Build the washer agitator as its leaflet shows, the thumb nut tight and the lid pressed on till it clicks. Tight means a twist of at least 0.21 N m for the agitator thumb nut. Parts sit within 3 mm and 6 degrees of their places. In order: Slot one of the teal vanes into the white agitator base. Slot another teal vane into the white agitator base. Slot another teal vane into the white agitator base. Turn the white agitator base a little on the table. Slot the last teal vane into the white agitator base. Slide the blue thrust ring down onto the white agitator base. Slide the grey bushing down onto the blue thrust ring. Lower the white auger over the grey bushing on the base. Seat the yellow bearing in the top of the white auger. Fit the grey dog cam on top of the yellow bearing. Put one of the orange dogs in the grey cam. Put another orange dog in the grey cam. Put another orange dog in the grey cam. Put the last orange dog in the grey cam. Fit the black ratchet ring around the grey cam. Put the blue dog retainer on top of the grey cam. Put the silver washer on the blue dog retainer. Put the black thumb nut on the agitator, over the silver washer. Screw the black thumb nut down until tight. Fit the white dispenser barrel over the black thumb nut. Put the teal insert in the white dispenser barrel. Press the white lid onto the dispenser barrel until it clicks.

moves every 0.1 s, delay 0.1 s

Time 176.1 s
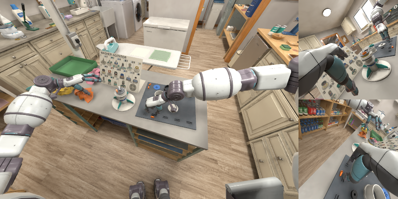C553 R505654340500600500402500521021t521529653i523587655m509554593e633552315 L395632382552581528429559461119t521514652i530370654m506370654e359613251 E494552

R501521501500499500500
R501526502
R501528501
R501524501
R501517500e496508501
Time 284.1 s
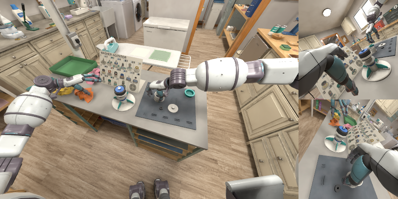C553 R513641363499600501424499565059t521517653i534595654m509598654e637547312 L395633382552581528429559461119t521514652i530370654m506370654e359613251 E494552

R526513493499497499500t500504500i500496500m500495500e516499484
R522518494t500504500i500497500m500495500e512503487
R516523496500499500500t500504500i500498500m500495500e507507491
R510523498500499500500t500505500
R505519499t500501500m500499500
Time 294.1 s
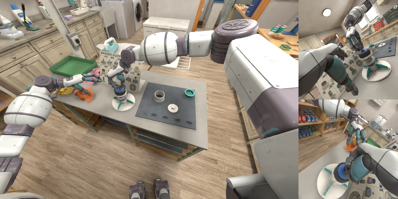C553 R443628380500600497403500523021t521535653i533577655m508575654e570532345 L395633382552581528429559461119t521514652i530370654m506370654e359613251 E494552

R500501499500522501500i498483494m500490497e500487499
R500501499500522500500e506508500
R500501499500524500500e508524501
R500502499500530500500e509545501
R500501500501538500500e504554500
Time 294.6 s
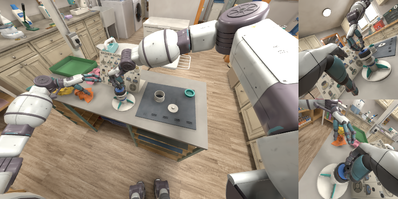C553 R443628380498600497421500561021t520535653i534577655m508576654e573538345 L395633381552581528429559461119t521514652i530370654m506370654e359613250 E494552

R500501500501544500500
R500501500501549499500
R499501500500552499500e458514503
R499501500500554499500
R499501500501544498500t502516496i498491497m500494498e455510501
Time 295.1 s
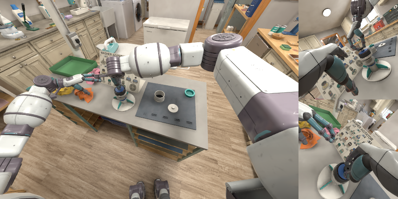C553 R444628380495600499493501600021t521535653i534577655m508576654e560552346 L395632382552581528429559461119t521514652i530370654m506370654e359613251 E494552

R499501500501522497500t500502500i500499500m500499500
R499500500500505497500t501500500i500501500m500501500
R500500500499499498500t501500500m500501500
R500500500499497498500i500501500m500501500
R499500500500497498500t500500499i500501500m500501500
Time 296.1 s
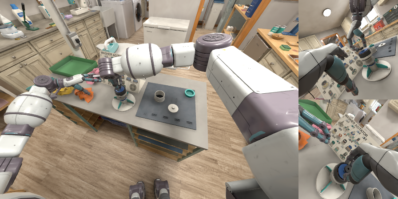C553 R443628380501600500475500597042t521526653i534588654m508589654e566549346 L395633382552581528429559461119t521514652i530370654m506370654e359613251 E494552

R501500500499456501500e532489496
R500500500499461502500t500501500m500499500e520481498
R500499500499464502500
R500499500499468501500
R501499501499472501500
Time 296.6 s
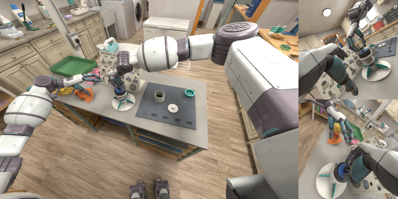C553 R443628379501600501416501554041t521527653i534589654m509589654e575541345 L395633382552581528429559461119t521514652i530370654m506370654e359613251 E494552

R501499502499473501500
R501500502499473501500
R500500501499472501500
R500500500499471501500e496538498
R500500500499471500500
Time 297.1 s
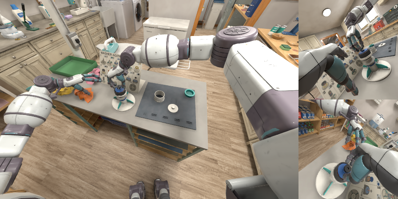C553 R443628380500600501400500506041t521527653i534589654m509589654e574551345 L395632382552581528429559461119t521514652i530370654m506370654e359613251 E494552

R501501501499469500500
R500499501500463500500
R499501500499459499500
R499501500499454499500e447508503
R499500500500448499500
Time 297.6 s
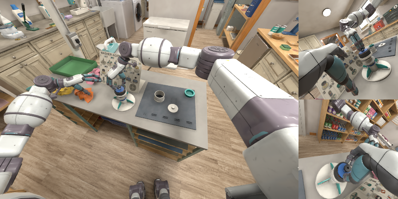C553 R443628380499600501417500444041t521527653i534589654m509589654e558562345 L395632382552581528429559461119t521514652i530370654m506370654e359613251 E494552

R498500500500445499500e429494499
R498500499500444498500
R499499499500444497500
R499499499501445497500i499501500e434486489
R499499499501461498500t500503500i499497500m500496500
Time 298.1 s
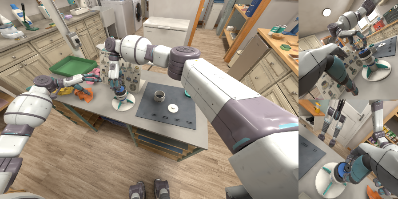C553 R444628380498600500492500400041t521527653i534589654m509589654e531560343 L395632382552581528429559461119t521514652i530370654m506370654e359613250 E494552

R500499500501483498500t500504500
Rm500496500
R501500501500500498500t500503500i500497500m500496500
R500499500t500503500i500497500m500496500
Rm500496500
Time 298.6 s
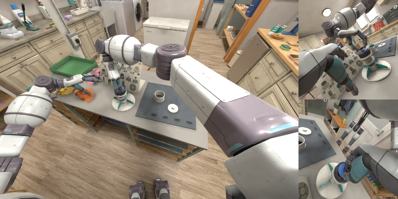C553 R443628380499600500527500404032t522532653i533585654m509583654e519557341 L395632382552581528429559461119t521514652i530370654m506370654e358613251 E494552

Rt500503500i500497500m500495500
Rt500503500i500497500m500501500
Rt500503500m500501500
R500501500500507500500t500499501i500497501
R500501500500527500500t500498500i500497500e526505506
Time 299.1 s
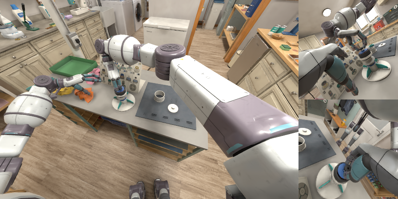C553 R443628380500600500526500403026t522535653i533581654m509582655e520557341 L395633382552581528429559461119t521514652i530370654m506370654e359613251 E494552

R501502500500545500500t500501500i500501500m500499500
R502501500500554501500t501513497i499496498m500494498e564511510
R502501499500556502500t502524493i499490497m499489496
R501500498500556502500t504530490i499487496m499487495e574507504
R500499498499555502500t504527491
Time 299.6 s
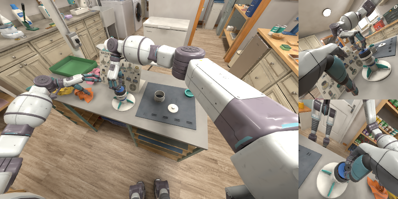C553 R443629380502600501445502417022t520537653i533579654m509579654e549562345 L395633382552581528429559461119t521514652i530370654m506370654e359613250 E494552

R500499497499550502500t505527491i498487496e561496499
R500498497500545503500e550483499
R499498497500540503500e538475499
R498498496500534503500
R498499497500530502500
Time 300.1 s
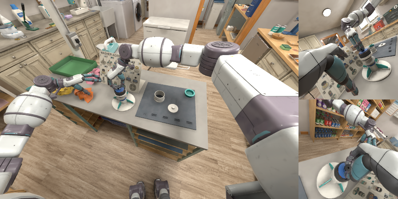C553 R443629379501600500401501485021t520537653i533579654m509578653e572553345 L395632382552581528429559461119t521514652i530370654m506370654e359613250 E494552

R498499497500529501500e510470501
R497499497500529501500e507478500
R497499497501529501500e508499498
R498499498501528501500e508520497
R498500499501529501500e505532497
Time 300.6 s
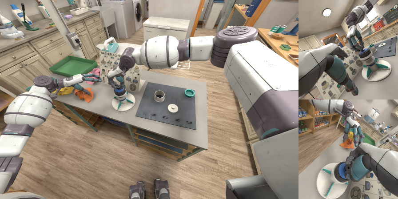C553 R443629379501600500407501537021t520537653i533579654m509578653e576548344 L395633382552581528429559461119t521514652i530370654m506370654e359613251 E494552

R498500499501532500500
R497499499501536500500t506528491
R495498499501539500500
R495499500501546500500
R496499500501552500500e458514503
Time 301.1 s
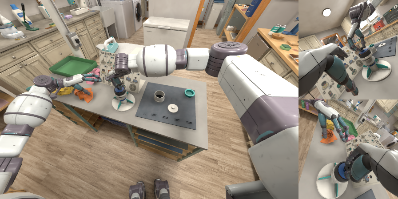C553 R443629379500600499448501585021t520537653i533579654m509578654e570559344 L395632382552581528429559461119t521514652i530370654m506370654e359613251 E494552

R497500501501555499500e449512503
R497500501501552499500t505521494i499490497m500492497
R497499500501533498500t501507498i500497499m500497499
R498499501501511498500t500499500i500501500m500501500
R500498501
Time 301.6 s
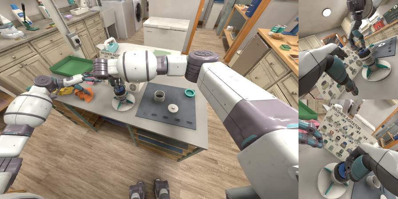C553 R443629379499600499523501597022t519536653i534579654m509578654e553565345 L395632381552581528429559461119t521514652i530370654m506370654e359613251 E494552

R501498501501498499500t501500500i500501500m500501500
R500498501501497499500i500502500m500501500
R500498501501494500500t501500499i500504500m500503500e506493501
R500499501500479500500t501496499i500507500m500507500
R501499501500462500500t502494499i500507500m500508500e538487500
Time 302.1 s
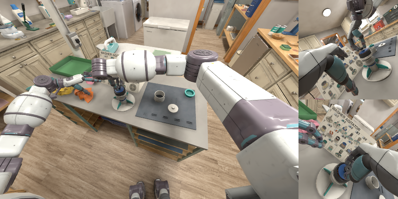C553 R443628379500600500514500599029t519532653i534582654m509581654e557562345 L395632382552581528429559461119t521514652i530370654m506370654e359613251 E494552

R503500500500451500500t502494500m500506501
R502499500500448501500t501498501i500502501e546487497
R501500499499452501500
R500499500499457501500e525480499
R500500500499461501500t500501500
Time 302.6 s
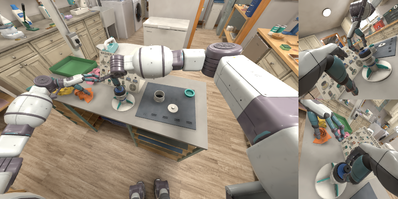C553 R443628379502600501435501576041t521527653i534588655m509588655e574554344 L395632382552581528429559461119t521514652i530370654m506370654e358613251 E494552

R500499501499465502500
R501500501498468502500e505494499
R501499501499469501500
R500498501499470501500
R499501500499470501500
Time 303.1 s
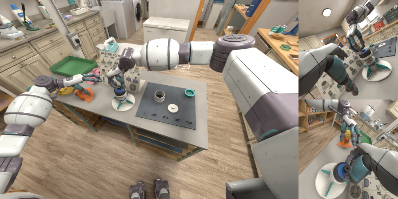C553 R443628380501600501403500525040t521527653i534588655m509588655e576552344 L395632382552581529429559461119t521514652i530370654m506370654e359613251 E494552

R499500501499469501500e488515501
R500501500499468500500
R500500500499465499500
R500501500499461499500e465517502
R499500501499457500500
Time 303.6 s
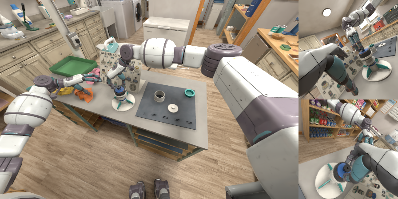C553 R443628380500600501406500466040t521527653i534588655m509588655e566561345 L395633382552581528429559461119t521514652i530370654m506370654e359613251 E494552

R499501500499452499500e444504502
R498501499500447499500
R498500500500444498500e426492497
R498501499500444498500
R498499499500444498500e429486490
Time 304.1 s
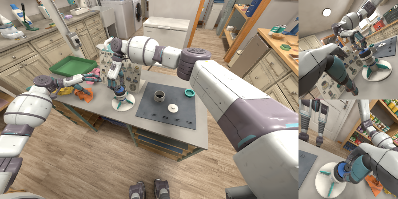C553 R443628380498600500470500405040t521527653i534588655m509588655e534561344 L395632381552581528429559461119t521514652i530370654m506370654e359613250 E494552

R499499499501449498500t500502500i500497500m500498500
R500498500501469497500t500505500i500494500m500495500
Rt500505500i500494500m500495500
Rt500505500i500494500m500495500
Rt500504500i500494500m500495500
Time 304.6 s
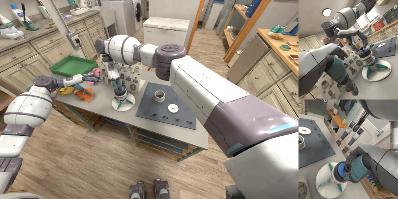C553 R443628380499600500527500404031t521532653i534583655m509583655e519557341 L395632382552581528429559461119t521514652i530370654m506370654e359613251 E494552

Rt500504500i500493500m500499500
Rt500504500i500499499
Rt500504500
R500501501500505500500t500501500i499495499m500498499
R500502500500524500500t501511497i499489498m500492497e522504505
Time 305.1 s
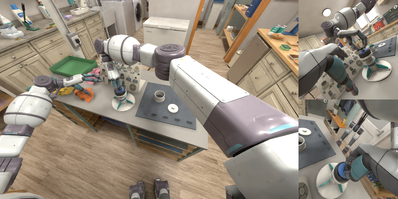C553 R443628380500600500526500404025t522537653i534581655m509583655e519557341 L395632382552581528429559461119t521514652i530370654m506370654e359613251 E494552

R501502500500544500500t501519494i498484496m500488496
R502502500500553501500t502522493i497484496m500488496e562512510
R502502501500555502500t503524492i497484495m499488496
R501502500500555502500t504527490i497484494m499488495e572509504
R501502500500554502500i497484494
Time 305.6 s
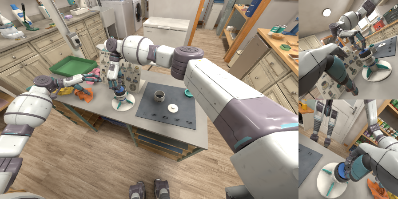C553 R443629379502600501448502415020t520538653i535577655m508579654e548562345 L395632382552581528429559461119t521514652i530370654m506370654e359613251 E494552

R501502500500552502500t505527490e564498499
R501501500500549503500e555486499
R500501499500542503500e542476499
R500501499500535502500
R500501499500531502500
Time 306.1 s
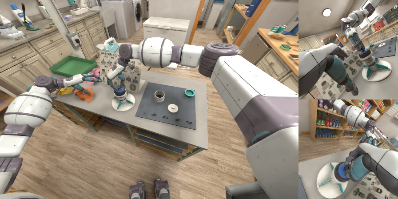C553 R443629379501600500401501483019t520538653i535576655m508579654e572553345 L395632382552581529429559461119t521514652i530370654m506370654e359613251 E494552

R499501499500530501500e513472500
R499501499500529501500
R499501499500527501500e505486500
R500501499501527500500t507527491m500489496e507509498
R500501499501529500500e506530497
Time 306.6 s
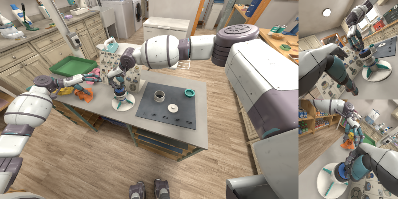C553 R443629379500600499406500535019t519538652i535576654m508579654e576546345 L395633382552581528429559461119t521514652i530370654m506370654e359613251 E494552

R499501499501534500500e502549495
R499501500501539500500e494560493
R499501500501544500500
R499501500501549499500
R499500500501540499500t503514496i498492498m500494498
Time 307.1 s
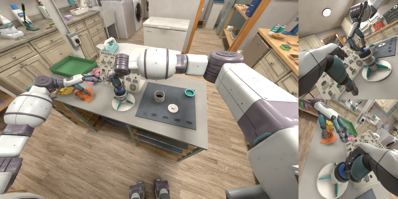C553 R443629378499600499450500587019t521538653i535577655m508579654e571567342 L395632382552581528429559461119t521514652i530370654m506370654e359613251 E494552

Rt499500500i500499500m500501500
R500499501i500501500
R500499501500498499500t501500500m500501500
R500499501500497499500t501500500i500501500m500501500
R500499501i500501500m500501500
